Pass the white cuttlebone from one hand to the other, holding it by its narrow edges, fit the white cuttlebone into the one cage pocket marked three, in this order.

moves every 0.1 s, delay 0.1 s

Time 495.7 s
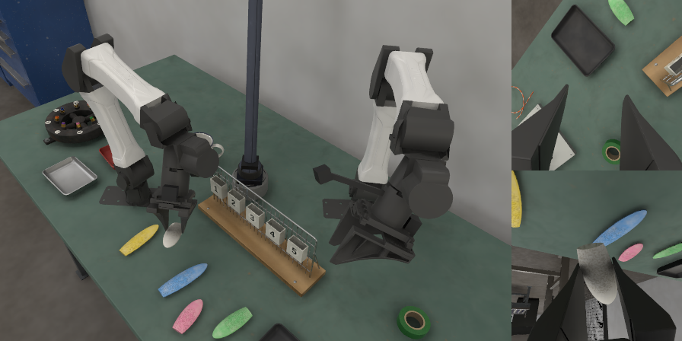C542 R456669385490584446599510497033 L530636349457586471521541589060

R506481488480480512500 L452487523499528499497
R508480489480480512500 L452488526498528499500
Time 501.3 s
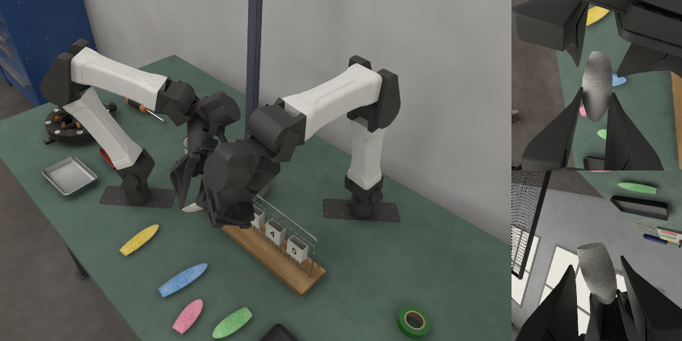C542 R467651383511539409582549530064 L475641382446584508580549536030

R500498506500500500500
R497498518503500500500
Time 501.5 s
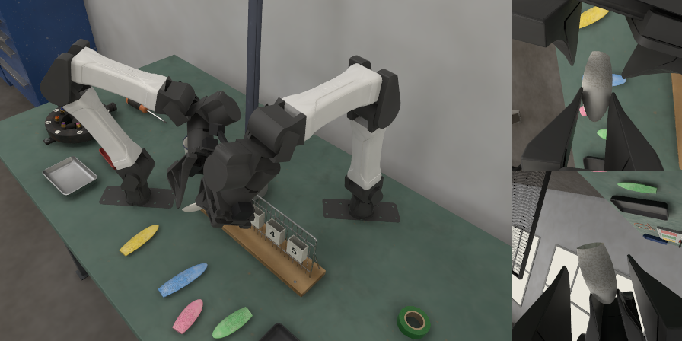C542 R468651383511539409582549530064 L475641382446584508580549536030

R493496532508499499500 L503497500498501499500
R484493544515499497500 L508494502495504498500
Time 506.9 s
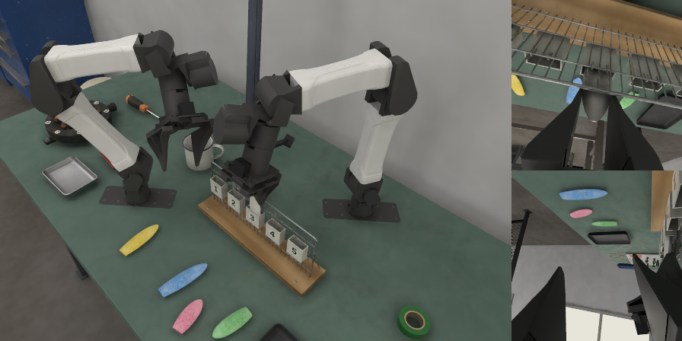C542 R458643406520571433582525551075 L501655396476595481572504431030

hold
L496501499
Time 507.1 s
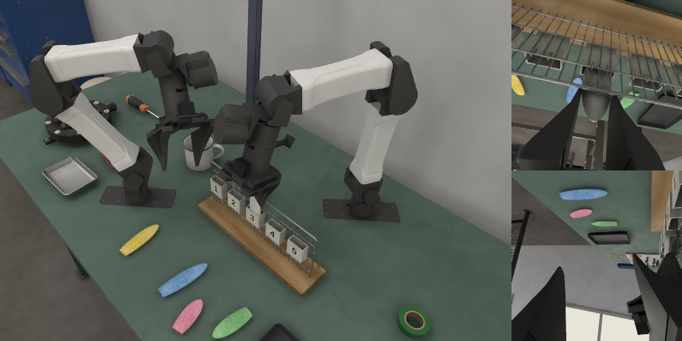C542 R458643406520571433582525551075 L501656396475595481572505431048

L497501499500501501500
L499495501500501500500
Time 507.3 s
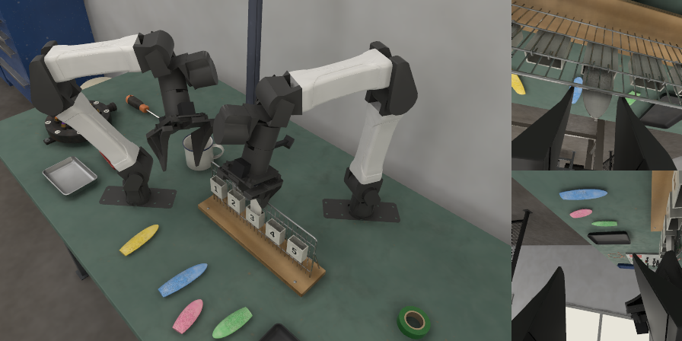C542 R458643406520571433582525551075 L500656396475595480572505431048

L502486503501501498500
L504473504
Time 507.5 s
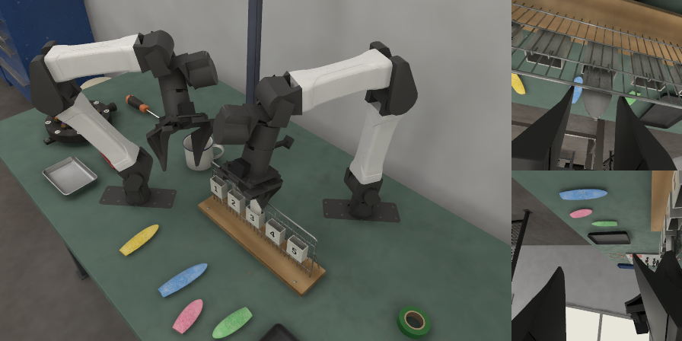C542 R458643406520571433582525551075 L500655396474595480572505431048

L507462504501500499500
L511456505500499500527
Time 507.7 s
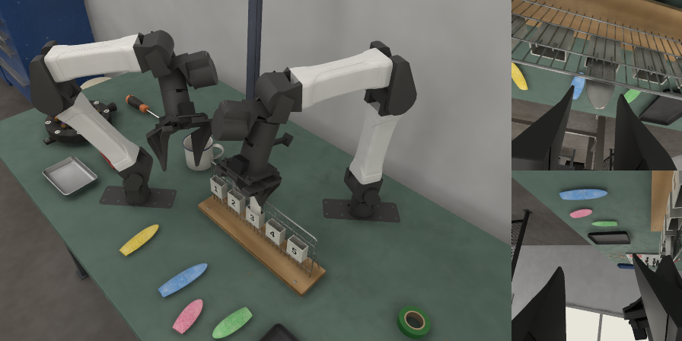C542 R458643406520571433582525551075 L499650396473594480572506431048

L514455506500499501500
L516461507500499501500
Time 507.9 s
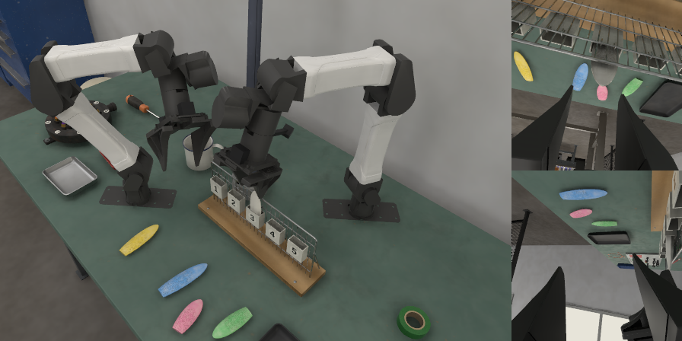C542 R458643406520571433582525551075 L499643396470593479572507430072

L516469507500499500500
L514479507500499499500
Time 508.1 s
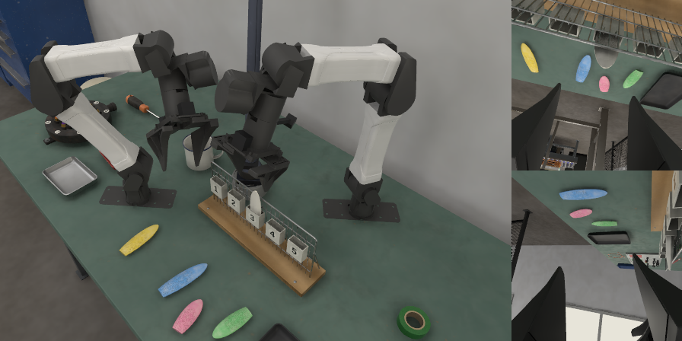C542 R458643406520571433582525551075 L500637396468592478571508430075

L511488505
L508493503
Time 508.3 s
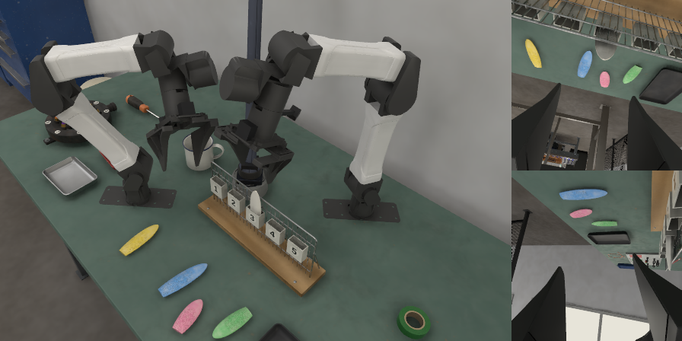C542 R458643406520571433582525551075 L501633397468592478571508430075

L506497502500498499500
L505499501
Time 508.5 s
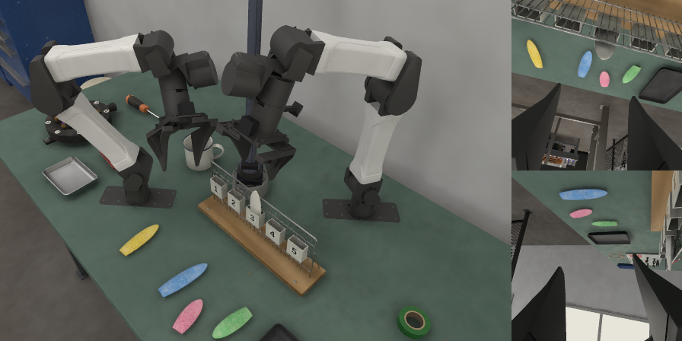C542 R458643406520571433582525551075 L502632397468592478571508430075

hold
hold
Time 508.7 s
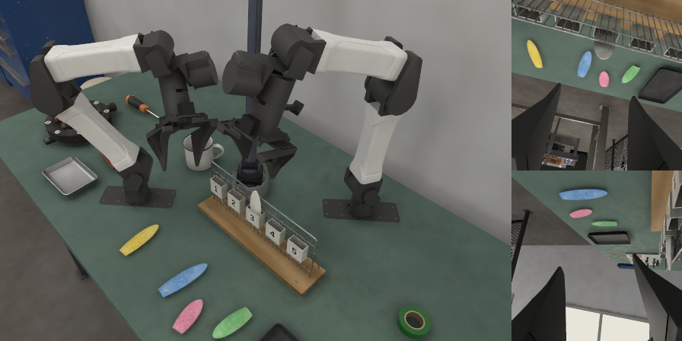C542 R458643406520571433582525551075 L503632398468592478571508430075

hold
hold
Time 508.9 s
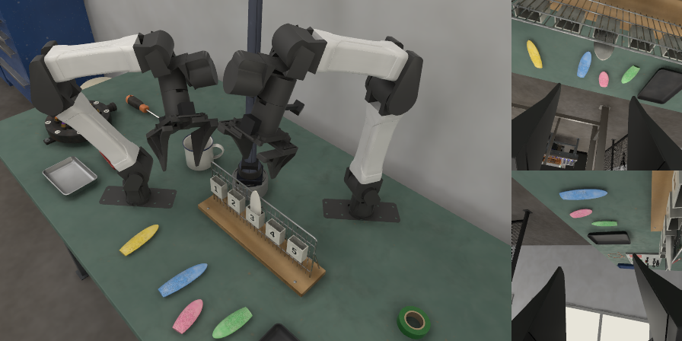C542 R458643406520571433582525551075 L503632398468592478571508431075

hold
hold
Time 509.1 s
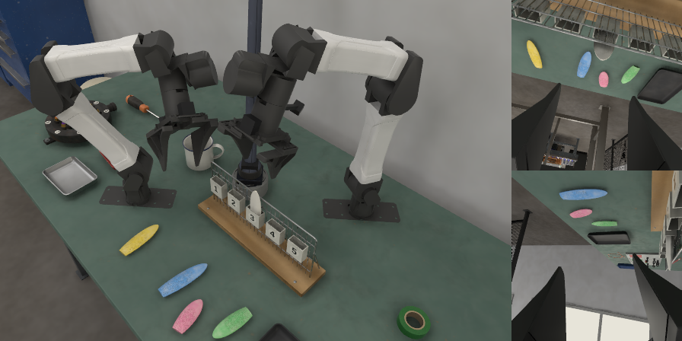C542 R458643406520571433582525551075 L503632398468592478572508431075

hold
hold
